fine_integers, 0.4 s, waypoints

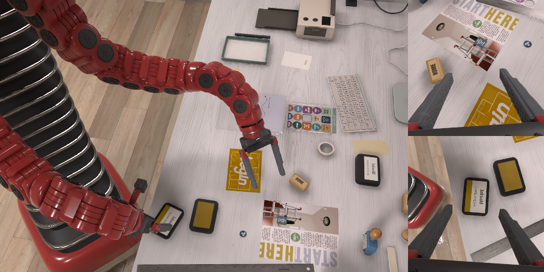R 574 154 96, -21 42 -88, 89 45 0, 80. L 634 491 65, 62 -8 -78, -11 -99 1, 80. Camera 1101 13 1150, -51 30 -80, 56 83 -4
57404,15365,9570,-14205,-23049,-3542,7965,63436,49073,6536,29173,-1592,10266,7980

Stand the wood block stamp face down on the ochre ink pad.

57414,15375,9568,-14202,-23046,-3534,8000,66135,56972,6017,30012,2780,10871,7980
